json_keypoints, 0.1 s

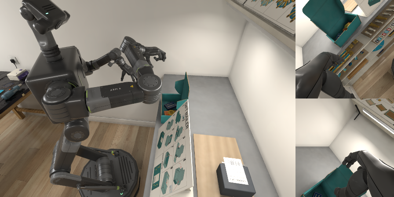R 492 94 1175, 38 3 -92, 92 7 39, 63, tips 15 8 124, 24 85 125, 6 85 126, -10 40 66, -21 39 59. L 329 273 967, -7 6 -100, -77 63 9, 96, tips 15 12 123, 21 -106 124, 4 -106 125, -13 -107 122, -27 -101 104. Base. Camera 192 -710 1606, 21 74 -64, 95 -31 -4
{"right": {"points": [446.2, 90.6, 1286.1, 454.3, 90.9, 1159.4, 530.4, 97.1, 1191.3], "thumb": [15.1, 7.7, 124.3], "index": [24.0, 85.5, 125.1], "middle": [6.3, 85.5, 125.5], "ring": [-9.8, 40.5, 65.7], "little": [-21.4, 38.7, 59.4]}, "left": {"points": [336.7, 265.9, 1086.2, 283.9, 309.2, 971.7, 373.4, 236.1, 961.6], "thumb": [15.1, 11.8, 123.1], "index": [21.1, -105.9, 124.1], "middle": [4.4, -105.9, 125.3], "ring": [-12.9, -106.8, 121.9], "little": [-27.3, -101.1, 104.0]}, "base": [0.0, 0.0, 0.000]}

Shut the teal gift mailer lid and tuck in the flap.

{"right": {"points": [447.9, 90.4, 1285.5, 455.6, 90.7, 1158.8, 531.9, 96.9, 1190.5], "thumb": [15.2, 7.3, 124.3], "index": [24.0, 85.6, 125.1], "middle": [6.2, 85.6, 125.6], "ring": [-9.9, 40.5, 65.5], "little": [-21.1, 38.6, 59.3]}, "left": {"points": [338.0, 265.6, 1085.8, 285.0, 308.9, 971.4, 374.5, 235.7, 961.1], "thumb": [15.0, 11.8, 123.3], "index": [21.1, -105.9, 124.4], "middle": [4.3, -106.1, 125.3], "ring": [-12.8, -106.9, 121.8], "little": [-28.0, -104.1, 102.1]}, "base": [18.7, 39.0, -0.122]}
